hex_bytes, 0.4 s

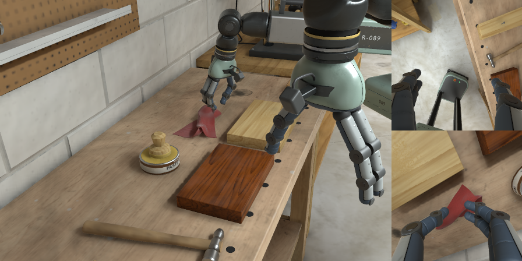R 39 509 1131, -16 98 11, -78 -5 -63, 28, tips 0 -23 145, 12 22 147, -12 22 147. L 143 300 453, 0 100 0, -67 0 75, 126, tips 0 75 145, 12 -74 147, -12 -74 147. Camera 615, -2 47 88, 100 5 0

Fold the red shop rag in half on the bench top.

7377788D861E832B0FC72800800800800800800800800800800800800800800800000800800800800800800800800800
